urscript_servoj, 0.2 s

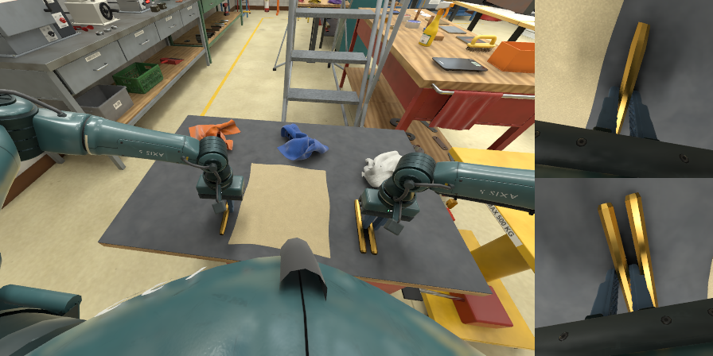R joints 85 54 -110 112 -102 69 -116, 401 -237 815, 0 1 -100, 6 100 1, 16. L joints 88 41 -114 109 -101 67 -105, 406 166 812, 1 1 -100, -6 100 1, 14. Torso joints 381. Base. Head 7 49. Camera 107 10 1306, 65 8 -75, 13 -99 0
servoj([1.4868, 0.9492, -1.9152, 1.9490, -1.7748, 1.2050, -2.0320]) # right
rq_move(218) # right
servoj([1.5415, 0.7112, -1.9890, 1.9095, -1.7563, 1.1718, -1.8356]) # left
rq_move(221) # left
set_torso([0.381])
set_base([0.000, 0.000, 0.0000])
set_head([0.1256, 0.8540])

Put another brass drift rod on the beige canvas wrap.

rq_move(187) # right
servoj([1.5413, 0.7110, -1.9892, 1.9095, -1.7573, 1.1714, -1.8348]) # left
rq_move(232) # left
